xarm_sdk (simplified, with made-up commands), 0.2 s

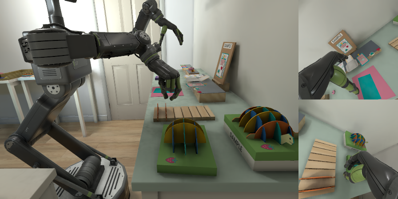R 547 -271 111, 0 -1 -100, 89 -45 0, 10, tips 15 34 124, 24 59 125, 6 59 125, -10 40 66, -21 39 59. L 575 134 286, 0 0 -100, -100 0 0, 96, tips 15 12 123, 21 -106 124, 4 -106 125, -13 -107 122, -28 -104 102. Camera 525 -885 312, -8 94 -33, 100 7 -7
right.set_servo_cartesian([546.7, -270.7, 110.7, -180.0, 0.3, 63.0])
right.set_gripper_position(92)
right.move_thumb(14.7, 34.1, 124.3)
right.move_index(23.6, 59.5, 125.3)
right.move_middle(6.3, 59.4, 125.1)
right.move_ring(-9.6, 40.4, 66.1)
right.move_little(-21.1, 39.4, 59.4)
left.set_servo_cartesian([575.1, 133.6, 285.5, 179.9, 0.1, -90.0])
left.set_gripper_position(850)
left.move_thumb(15.0, 12.0, 123.1)
left.move_index(21.1, -105.6, 124.2)
left.move_middle(4.0, -106.2, 125.3)
left.move_ring(-12.6, -106.9, 121.5)
left.move_little(-28.1, -104.4, 102.2)

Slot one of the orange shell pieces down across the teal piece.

right.set_servo_cartesian([541.9, -252.2, 106.9, -179.9, -0.2, 72.4])
right.set_gripper_position(90)
right.move_thumb(14.7, 34.0, 124.3)
right.move_index(23.6, 59.7, 125.3)
right.move_middle(6.5, 59.1, 125.0)
right.move_ring(-9.6, 40.4, 66.3)
right.move_little(-20.8, 39.4, 59.0)
